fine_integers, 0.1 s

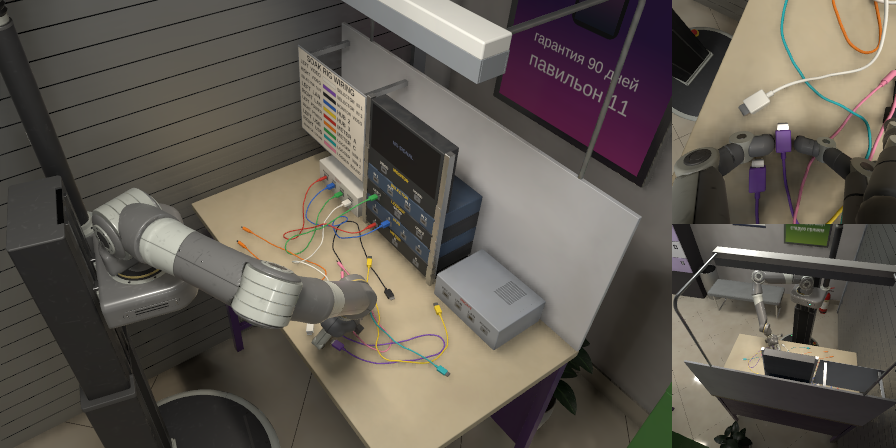R 478 -56 8, -6 40 -91, 86 49 16, 23, tips 0 -24 156, 30 124 157, 0 22 160, -30 125 157. Camera 146 -994 1338, 25 68 -69, 94 -35 0
47782,-5564,775,-13920,-24813,-4783,2302,0,-2392,15638,3034,12438,15694,0,2240,16011,-3034,12469,15689

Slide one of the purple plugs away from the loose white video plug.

47863,-5584,579,-13900,-24846,-4812,2375,0,-2525,15771,3034,12444,15687,0,2228,16019,-3034,12447,15618
